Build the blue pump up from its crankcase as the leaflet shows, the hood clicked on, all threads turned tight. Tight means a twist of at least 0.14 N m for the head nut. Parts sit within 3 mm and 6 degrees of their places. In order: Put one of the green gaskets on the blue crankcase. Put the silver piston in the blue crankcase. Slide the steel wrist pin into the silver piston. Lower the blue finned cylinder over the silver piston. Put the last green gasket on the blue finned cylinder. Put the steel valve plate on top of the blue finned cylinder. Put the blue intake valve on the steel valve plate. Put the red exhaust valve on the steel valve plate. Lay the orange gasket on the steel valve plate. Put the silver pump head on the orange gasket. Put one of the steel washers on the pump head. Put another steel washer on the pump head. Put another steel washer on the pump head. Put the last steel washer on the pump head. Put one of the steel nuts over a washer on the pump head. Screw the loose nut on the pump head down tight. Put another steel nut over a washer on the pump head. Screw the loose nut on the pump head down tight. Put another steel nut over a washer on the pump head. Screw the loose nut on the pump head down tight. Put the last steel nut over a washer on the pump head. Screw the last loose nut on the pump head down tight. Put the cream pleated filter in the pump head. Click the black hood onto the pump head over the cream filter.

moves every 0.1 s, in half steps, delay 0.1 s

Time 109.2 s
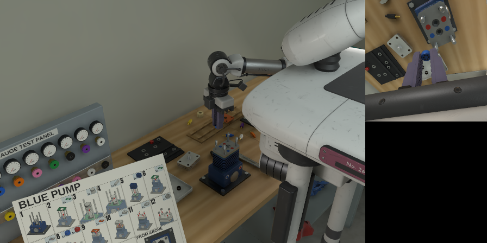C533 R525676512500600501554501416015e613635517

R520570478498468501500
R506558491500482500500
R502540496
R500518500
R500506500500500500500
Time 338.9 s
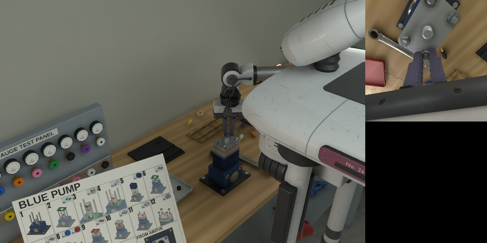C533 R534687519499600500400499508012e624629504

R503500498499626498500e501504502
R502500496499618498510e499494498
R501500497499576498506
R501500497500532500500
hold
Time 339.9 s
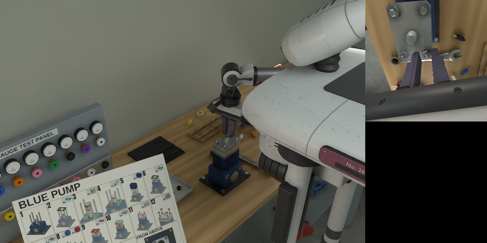C533 R534687518500600500415500552018e624633506

R500500500502374499500
R500500500500374500500e495536515
R500502500500374500500e498522508
R500500500500376500500e497502502
R500500500502374499500e497500502
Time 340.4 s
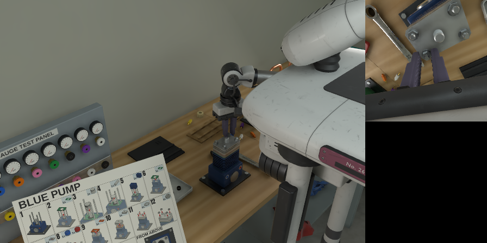C533 R534687519500600500414500449018e623644510

R500500500502374499500e500498500
R500500500500374500500e501506502
R500500500500376500500e502492496
R500500500500376500500e498502501
R500500500500374500500e501494497
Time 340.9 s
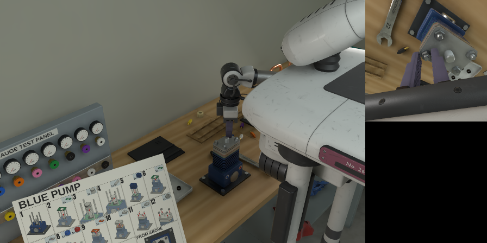C533 R534687519500600500505500400018e623644511

R500500500500374500500e499510503
R500500500500374500500e501494497
R500500500500374500500e499510503
R500500500500374500500e503498498
R500500500500376500500e501506502
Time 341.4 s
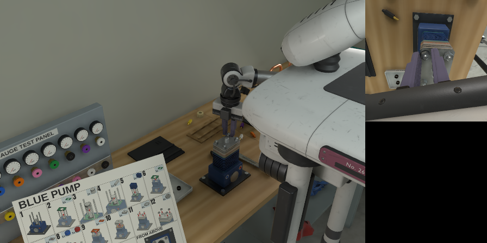C533 R534687518500600500591500459018e623644510

R500500500500376500500e501490497
R500500500500374500500e498502501
R500500500502374499500e497494499
R500500500502374499500e497514507
R500500500500382500491
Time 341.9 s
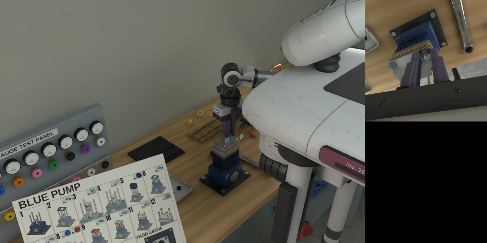C533 R534687518500600500579500562018e623644510

R500500500500422500500
R500500500500468500500
R500500500
hold
hold
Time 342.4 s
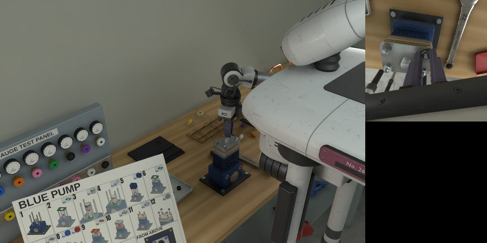C533 R534687518500600500543500590012e623649512

hold
R500500500500500500497
R500500500500500500497
R500500500500500500497
R500500500500500500505
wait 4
R500500500500548500500
R500500500500598500500e508454483
R500502500500624500500
R500502500500626500500
R501502502498626501500e503442475
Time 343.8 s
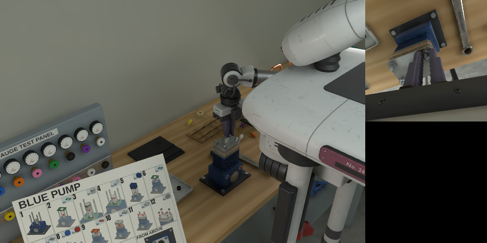C533 R534687518500600500589500547012e624642510

R501502502498626501500
R503502501500624500500
R503502501500624500500e499472487
R503502501499626498500e502492496
R503502501499626498500e498498501
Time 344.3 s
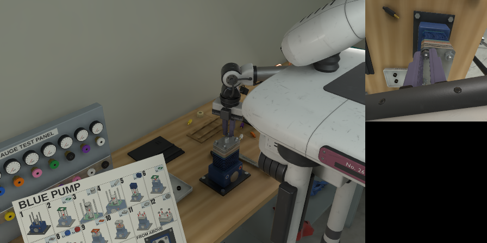C533 R534687518499600500582501443012e624629504

R503502501499626498500e500508504
R504502500499626498500e501504502
R504502500499626498500e500500500
R504502500499626498500e500500500
R504502500499624498500e499496498
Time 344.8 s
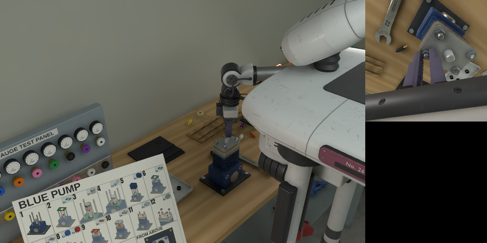C533 R533687519499600500487500401012e624629505

R504502500499624498500e501504502
R503502498499626498500e499494498
R503502498499626498500e501502502
R503502498497626499500e502500499
R503502498497624499500e502500499
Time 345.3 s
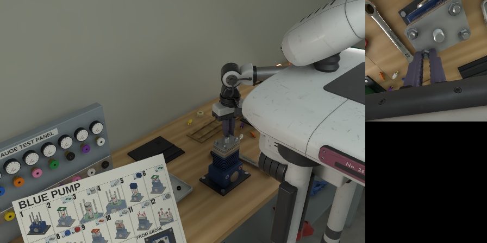C533 R534687519500600501406500466012e624629505

R503502498497626499500e503504501
R503502498499626498500e499494498
R502502496499626498500e501502502
R502502496499616498510e500490496
R501502497500576500506
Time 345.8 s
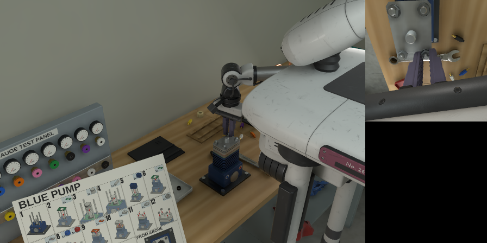C533 R534687519500600501426499567012e624629504

R501502497500532500500
R502500499
R500500500497492499500
R500500500499450498500
R500500500500406500500
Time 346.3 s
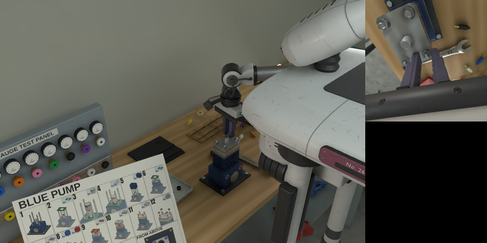C533 R534687518500600500440500580018e624627503

R500500500500380500500e502562527
R498500501500376500500
R498500501500374500500
R500500500501374502500
R500500500501376502500e498526508
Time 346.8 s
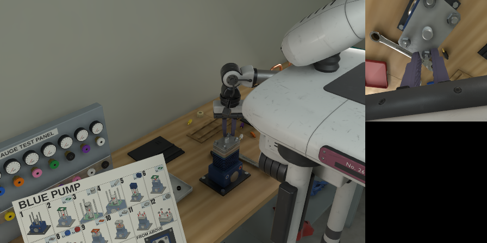C533 R534687519500600500401500490018e624641509

R500500500502376499500e497512507
R500500500502374499500e499490498
R499500498500374500500
R500500500500374500500e502498499
R500500500500374500500e502498499
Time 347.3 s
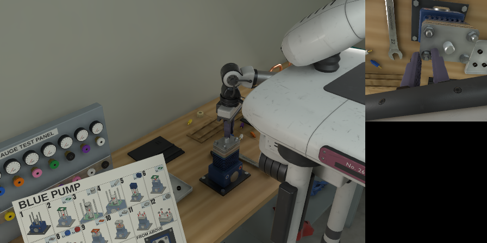C533 R534687518500600500463500407018e623644511

R500500500500374500500e504488495
R500500500500376500500e500500500
R500500500500376500500e502498499
R500500500500374500500e501506502
R500500500500374500500e500498500
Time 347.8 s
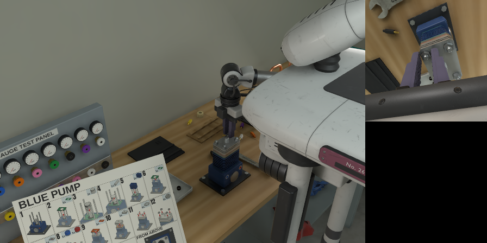C533 R534687518500600500565500424018e623644511

R500500500501374502500e500504500
R500500500501374502500e499498498
R500500500500374500500e499506503
R500500500502376499500e498498501
R500500500502376499500e499506503
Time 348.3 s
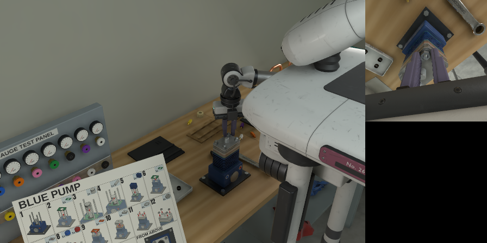C533 R534687518500600500597500523018e623644511

R500500500500374500500e500500500
R500500500500382500491
R500500500500422500500e498510504
hold
hold
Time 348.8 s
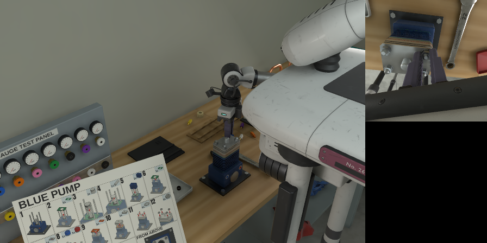C533 R534687518500600500544500590013e623647511

hold
R500500500500500500497
R500500500500500500497
R500500500500500500497
R500500500500500500497
R500500500500500500505
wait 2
R500500500500548500500
R500500500500598500500
R500500500500624500500
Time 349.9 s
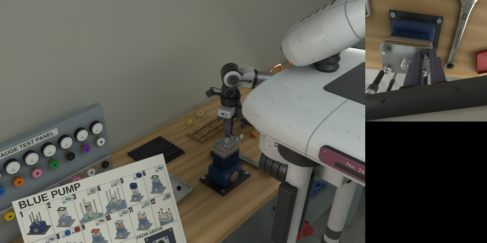C533 R534687518500600500552500585012e623645511

R500500500500624500500e504440476
R501500502500624500500
R503500501500626500500
R503500501500626500500e499466484
R503500501500626500500e500478488
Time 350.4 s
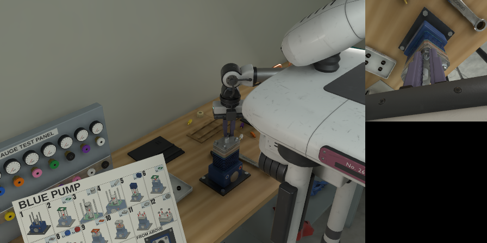C533 R534687518500600500600500494012e624631505

R503500501500626500500e502498499
R503500501500626500500e502498499
R503500501497626499500e500500500
R504500500497626499500e502510503
R504500500499626498500e503504501
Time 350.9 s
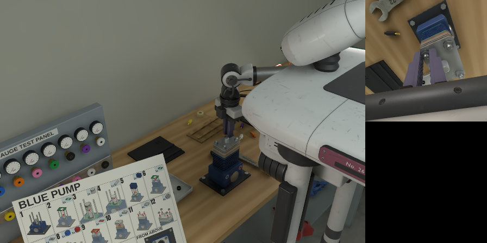C533 R533688519500600500540500409012e624629504

R504500500499624498500e501504502
R504500500499624498500e500500500
R504500500499626498500e500498500
R503500498499626498500e498500501
R503500498499626498500e501494497
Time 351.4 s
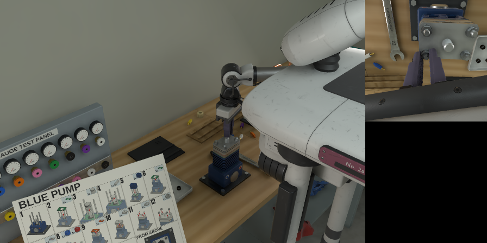C533 R534688519499600500438500422012e624630505

R503500498497624499500e500502500
R503500498497626499500e502498499
R503500498497626499500e500502500
R503500498499626498500e501504502
R503500498499624498500e497496499
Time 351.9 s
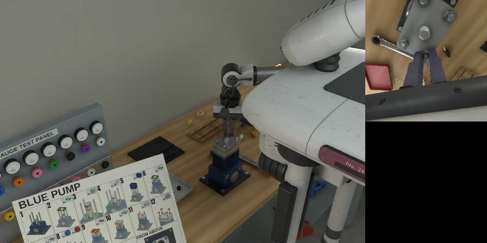C533 R534688519500600500402499520012e624629504

R503500498499616498510
R502500499500578500506
R502500499500534500500
hold
R500500500500494500500
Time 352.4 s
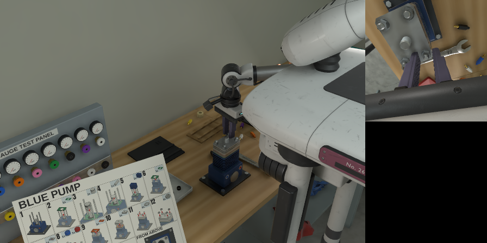C533 R534688519500600501443499582022e624625502

R500500500500454500500e504530514
R499500498500410500500
R500502500500384500500
R500502500500380500500
R500500500500380500500e496558524
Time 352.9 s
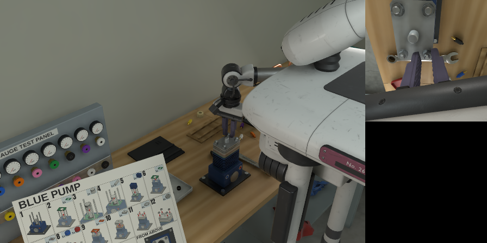C533 R534688519500600500411500545018e624633506

R500500500502380499500
R498500501502380499500
R500500500502380499500e495516508
R499500498500380500500e501506502
R502500499500388500491e501488494
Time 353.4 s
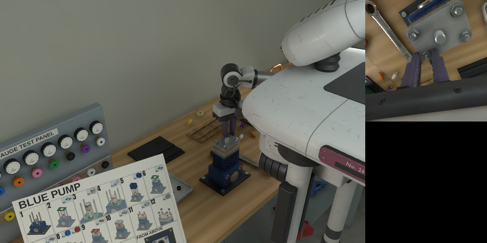C533 R534688519500600500416500445018e623645511

R500500500500426500500
R500500500500468500500
hold
R500500500
hold
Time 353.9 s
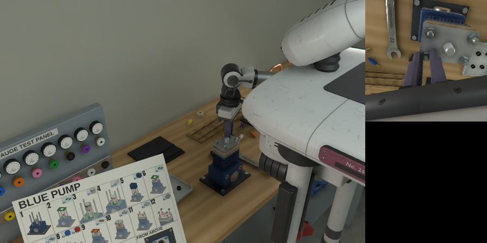C533 R534688518500600500457500410013e624644510

R500500500500510500496
R500500500500550500504
R500500500500594500500
R500500500500620500500
R501500502500622500504
R501500502500604500500
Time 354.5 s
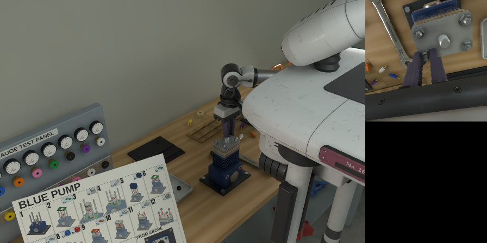C533 R534688518500600500417500444014e624637508

R501500502500582500504
R503500501500570500500e499484491
R503500501500562500500e498504501
R503500501499540498500
R503500501499518498504
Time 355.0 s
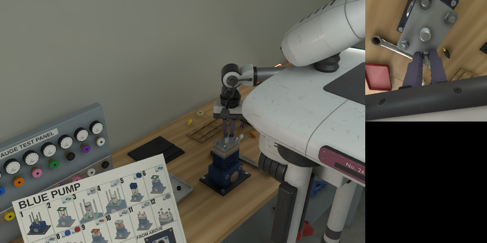C533 R534688518499600500401499512014e624630505

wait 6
R500500500500500500500
hold
hold
hold
R500500500500500500510
R500500500500500500505
hold
hold
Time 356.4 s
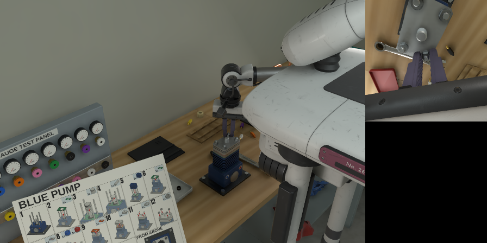C533 R534688518500600500402500520014e624630505

hold
hold
R500500500500490500500
R503500501502470499500
R503500501502458499489
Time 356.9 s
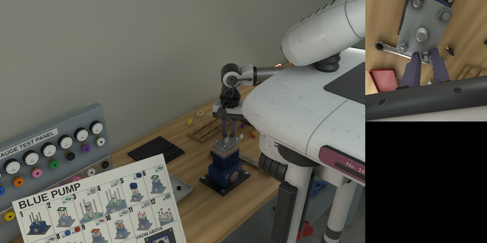C533 R534688518500600500402500518019e624630505

R503500501500470500500
hold
hold
R502500499500506500494
R502500499500516500500
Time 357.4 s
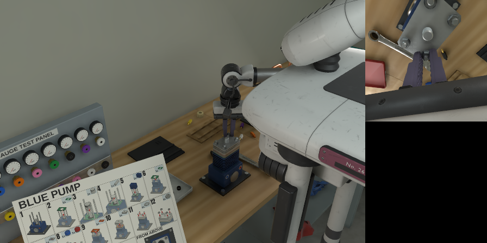C533 R534688519500600500400500498013e624633506

R503500501499528498500
R503500501499532498500
R503500501500530500500
hold
hold
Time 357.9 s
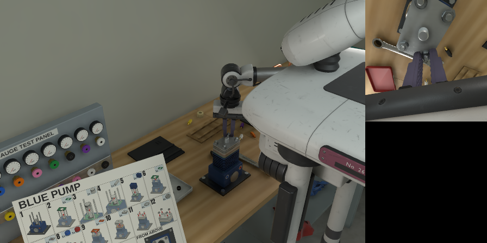C533 R534688519499600500401499516014e624630505

hold
R503500501499504498510
R503500501499504498506
hold
hold
hold
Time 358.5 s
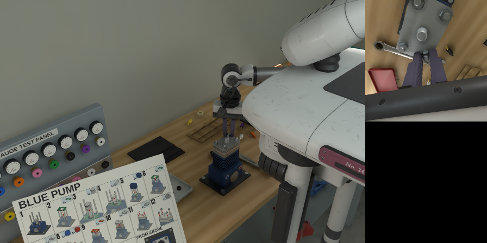C533 R534688518499600500402499519014e624630505

hold
hold
hold
R500486500
R499468503
R495448519502500499500
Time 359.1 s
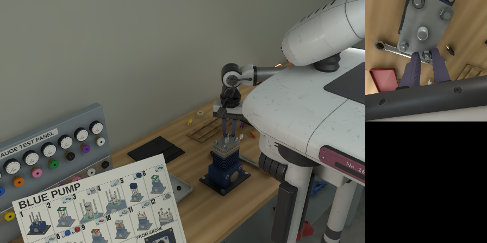C533 R534687519500600500402500520020e624629504

R493442542504500500504
R488460576506498499500
R483490602508498497508
R480518616508498497500
R480534616508500497504
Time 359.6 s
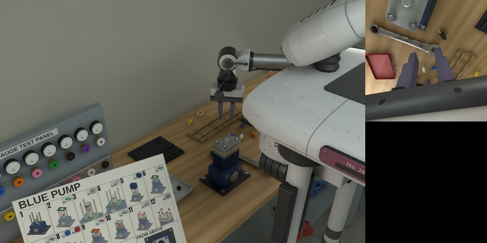C533 R532677532501600503402500519028e619625507

R481544613508498497500e460528546
R481548613511498498504e459532544
R481552613511498498500
R481552613511498498504
R479550611509498499500
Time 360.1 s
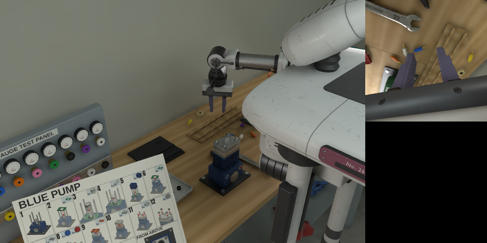C533 R527687561502599510402501518036e608632518

R479552611509500499504
R481552610509500499500
R479552611511498498504
R481552613511498498500
R481552613511498498504
